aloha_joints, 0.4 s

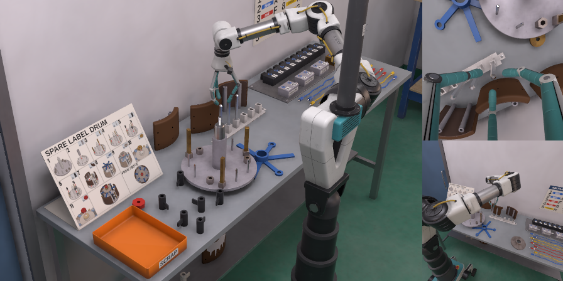R joints 113 40 -121 92 107 -74 15, 634 -252 190, -1 0 -100, 86 51 -1, 42, tips 0 -28 199, 24 14 199, -24 14 200. Torso joints 400. Base. Camera -708 1463 1463, 52 -64 -56, -77 -63 1
[1.978, 0.690, -2.108, 1.609, 1.872, -1.297, 0.255, 0.24, 0.000, -0.028, 0.199, 0.024, 0.014, 0.199, -0.024, 0.014, 0.200, 0.400, 0.000, 0.000, 0.000]

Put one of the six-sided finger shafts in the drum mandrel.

[1.974, 0.692, -2.111, 1.612, 1.865, -1.286, 0.251, 0.24, 0.000, -0.027, 0.199, 0.024, 0.013, 0.200, -0.024, 0.014, 0.199, 0.401, 0.000, 0.000, 0.000]
